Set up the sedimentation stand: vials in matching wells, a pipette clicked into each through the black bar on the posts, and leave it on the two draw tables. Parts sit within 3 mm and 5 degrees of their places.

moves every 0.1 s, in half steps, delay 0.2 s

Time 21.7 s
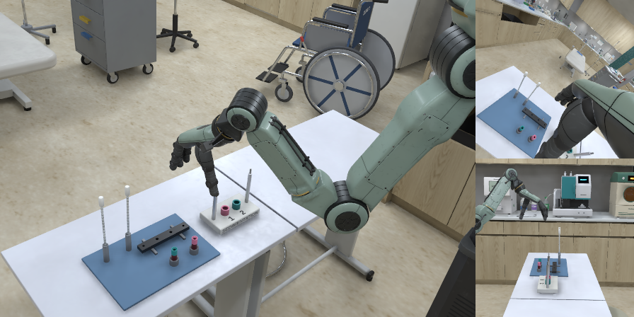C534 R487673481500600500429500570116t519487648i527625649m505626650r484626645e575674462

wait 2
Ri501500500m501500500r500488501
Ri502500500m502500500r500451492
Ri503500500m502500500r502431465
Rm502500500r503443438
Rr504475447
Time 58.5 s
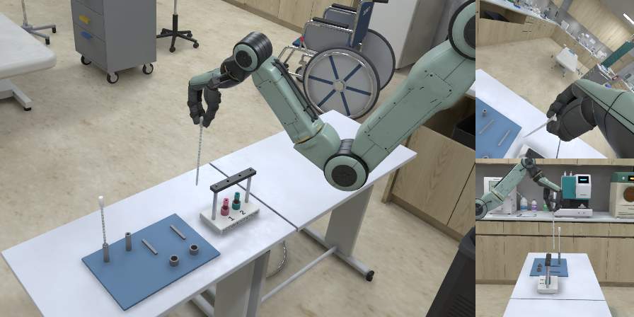C534 R492656524497600501433497574003t519544649i531567650m508563649r486546574e577655478

R585488554501500498500
R571504546
R552520534
R528526517
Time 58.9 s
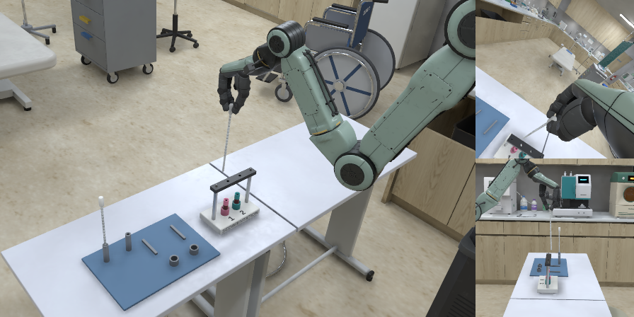C534 R511652535497600502433497574003t519544649i531567650m508563649r486546574e585657481

R509522505
R500514500
hold
R500500500
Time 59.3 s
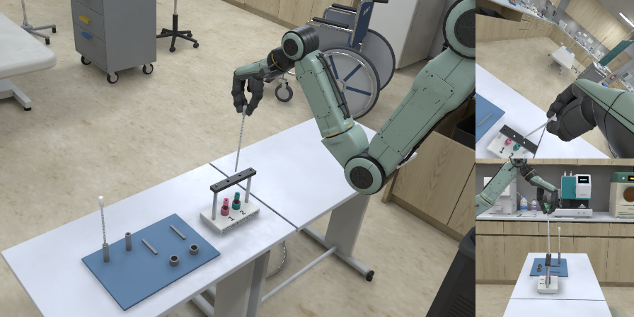C534 R518656540497600502433497574003t519544649i531567650m508563649r486546574e592659480

hold
hold
hold
hold
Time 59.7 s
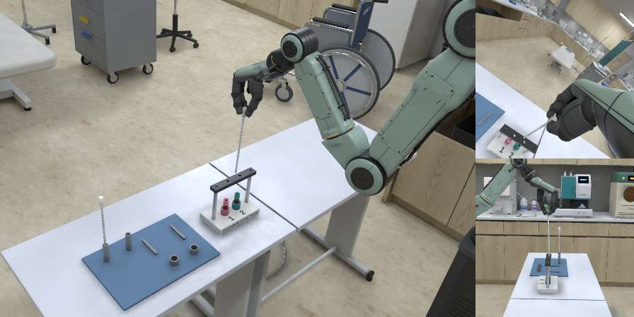C534 R518657540498600502433497574003t519544649i531567650m508563649r486546574e592659480

R508500503
R517502508
R517508508
R513512506
R508514503
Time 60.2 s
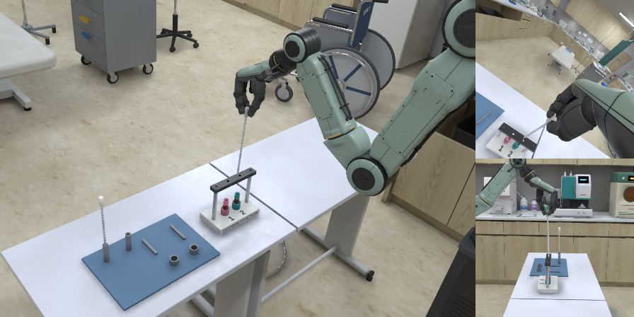C534 R520658541498600502433497574003t519544649i531567650m508563649r486546574e593659480

R502514501
R498514499
R500512500
R501508498
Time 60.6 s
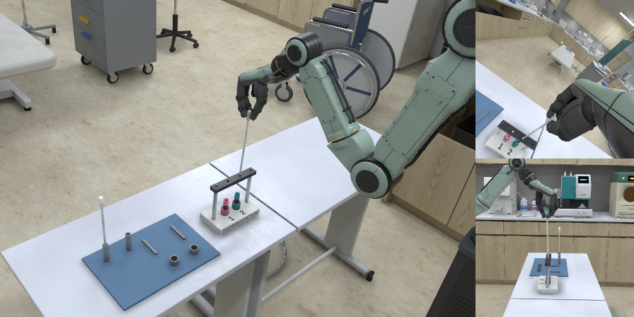C534 R521661542498600502433497574003t519544649i531567650m508563649r486546574e595660479

hold
hold
hold
hold
R496516505498500499500
